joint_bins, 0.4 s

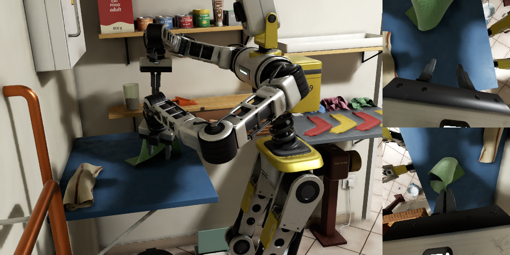R joints 102 47 -78 113 101 -104 -24, 395 -172 277, 9 0 -100, 100 4 9, 3. L joints 68 34 -73 106 83 -76 -49, 411 26 114, -1 -42 -91, -89 42 -18, 50. Torso joints 441. Base. Camera 483 1213 588, -14 -94 -31, -98 17 -5

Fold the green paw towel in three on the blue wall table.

128 128 128 128 128 128 128 10 128 128 128 128 128 128 128 116 128 128 128 128
